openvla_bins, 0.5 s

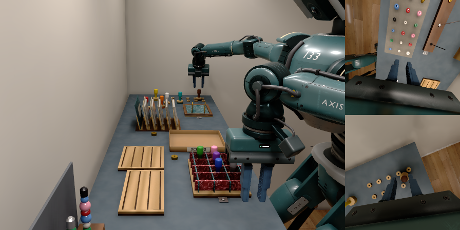R 143 -163 1697, 5 78 62, 99 4 -13, 32. L 148 144 568, -3 95 32, -100 -2 -4, 20. Base. Camera 466, 2 -95 -32

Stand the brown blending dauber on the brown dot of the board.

129 152 136 128 128 128 73 128 128 128 128 128 128 47 128 128 128
